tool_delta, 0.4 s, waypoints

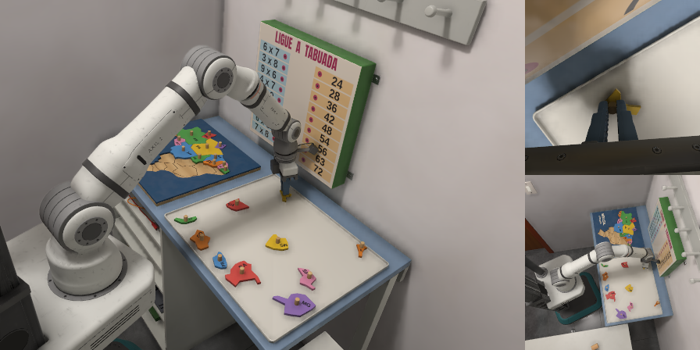R 156 791 1079, 12 99 3, 23 0 -97, 11. Camera 1580, 6 57 82, 99 -10 0

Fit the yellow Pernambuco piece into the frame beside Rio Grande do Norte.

R501500490500500500490
